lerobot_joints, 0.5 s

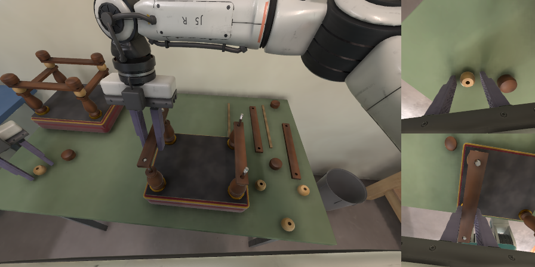R joints 101 -7 -95 71 -65 90 -96, 381 109 201, -22 2 -98, -12 -99 0, 27. L joints 83 68 -109 58 -67 78 -140, 412 545 17, -14 -21 -97, 83 -56 0, 55. Torso joints 378. Base. Camera 145 -2 540, 62 -2 -79, -3 -100 0
{"right_j1.pos": 101.1, "right_j2.pos": -6.9, "right_j3.pos": -94.7, "right_j4.pos": 70.8, "right_j5.pos": -65.2, "right_j6.pos": 89.7, "right_j7.pos": -96.5, "right_grip.pos": 21, "left_j1.pos": 83.2, "left_j2.pos": 68.0, "left_j3.pos": -109.3, "left_j4.pos": 57.7, "left_j5.pos": -67.4, "left_j6.pos": 78.0, "left_j7.pos": -139.7, "left_grip.pos": 43, "t1.pos": 377.8, "forward.pos": 0.0, "left.pos": 0.0, "turn_left.pos": 0.0}

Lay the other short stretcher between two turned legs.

{"right_j1.pos": 98.2, "right_j2.pos": -3.1, "right_j3.pos": -97.4, "right_j4.pos": 78.6, "right_j5.pos": -70.0, "right_j6.pos": 80.9, "right_j7.pos": -94.5, "right_grip.pos": 0, "left_j1.pos": 83.3, "left_j2.pos": 68.1, "left_j3.pos": -109.3, "left_j4.pos": 57.7, "left_j5.pos": -67.5, "left_j6.pos": 78.1, "left_j7.pos": -139.6, "left_grip.pos": 43, "t1.pos": 377.4, "forward.pos": 0.0, "left.pos": 0.0, "turn_left.pos": 0.0}
